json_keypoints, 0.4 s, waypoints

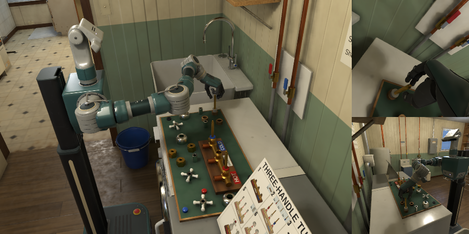R 625 160 123, 6 -1 -100, 98 -21 7, 20, tips 15 29 124, 24 65 125, 6 64 125, -10 40 66, -21 39 59. Base. Camera 296 -1163 903, 8 83 -55, 99 -13 -6
{"arm": {"points": [617.7, 162.1, 242.9, 605.7, 164.4, 121.9, 645.0, 156.2, 124.5], "thumb": [15.3, 29.1, 124.3], "index": [23.7, 64.6, 125.1], "middle": [6.4, 64.0, 125.4], "ring": [-10.1, 40.4, 65.9], "little": [-21.1, 39.2, 59.1]}, "base": [0.0, 0.0, 0.000]}

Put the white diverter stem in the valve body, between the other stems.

{"arm": {"points": [615.9, 163.7, 191.4, 608.0, 164.5, 70.4, 641.8, 157.2, 73.2], "thumb": [15.3, 33.7, 123.3], "index": [23.2, 62.1, 125.0], "middle": [6.3, 61.3, 124.2], "ring": [-10.2, 40.4, 65.3], "little": [-21.6, 39.5, 58.8]}, "base": [-0.4, -0.9, 0.000]}
